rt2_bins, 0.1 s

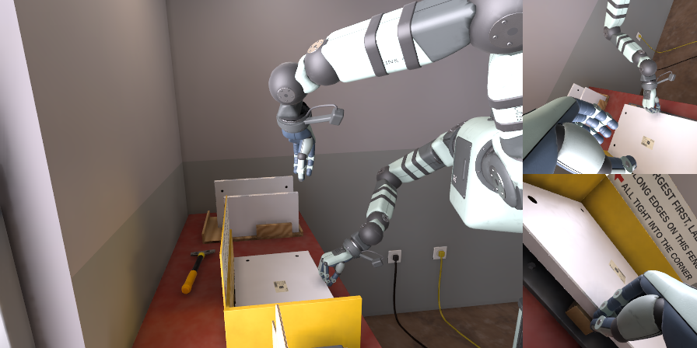R 437 -23 34, 24 12 -96, 85 44 27, 0, tips 12 29 106, 17 36 103, 4 34 101, -10 37 100. L 448 205 431, 5 2 -100, -3 100 2, 37, tips 13 -15 104, 18 -64 106, 3 -64 105, -11 -64 103. Base. Camera 298 815 576, 37 -90 -22, -93 -37 -4

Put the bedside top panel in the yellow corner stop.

0 123 120 129 128 128 128 254 128 128 128 129 128 128 128 128 128 128 128 128 130 128 127 128 128 128 140 128 128 128 128 128 128 128 128 128 128 128 128 128 128 128
